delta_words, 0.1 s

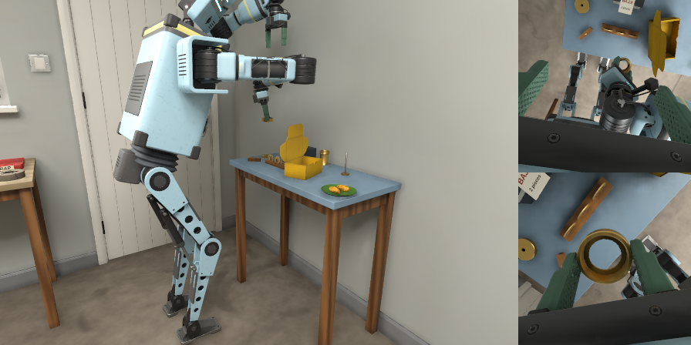R 38 148 1439, 21 98 -2, -6 0 -100, 53. L 78 -183 1569, 0 100 0, 55 0 -83, 110. Base. Camera 1140, 0 28 96, 100 0 0

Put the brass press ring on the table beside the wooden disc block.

R left 28 down 47 away 32 tipaway 0 close 10 L down 1 B500500500
